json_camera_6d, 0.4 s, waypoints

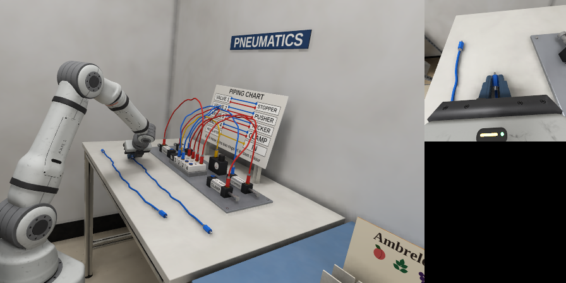R -376 65 1267, -49 45 75, 82 -5 57, 14. Base. Camera 1240, 11 -97 -24
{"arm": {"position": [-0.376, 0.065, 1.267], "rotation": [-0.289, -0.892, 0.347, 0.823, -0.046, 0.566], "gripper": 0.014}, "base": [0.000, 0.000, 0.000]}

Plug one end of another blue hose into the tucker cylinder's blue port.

{"arm": {"position": [-0.374, 0.054, 1.264], "rotation": [-0.300, -0.888, 0.348, 0.819, -0.052, 0.572], "gripper": 0.000}, "base": [0.000, 0.000, 0.000]}
